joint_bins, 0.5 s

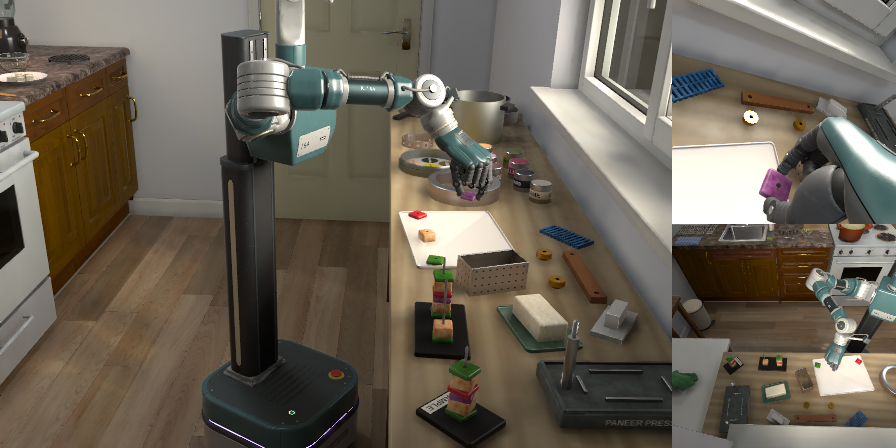R joints 122 44 -115 103 82 -59 65, 596 -111 996, 0 11 -99, 100 0 0, 15, tips 15 25 125, 15 65 125, 7 45 63, -10 43 56, -22 42 51. Torso joints 587. Base. Camera 1142 -1424 1500, -51 77 -38, 83 56 1

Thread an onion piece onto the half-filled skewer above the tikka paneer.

134 144 113 88 121 105 146 0 128 128 128 128 128 128 128 128 128 128 128 128 128 128 128 128 128 128 128
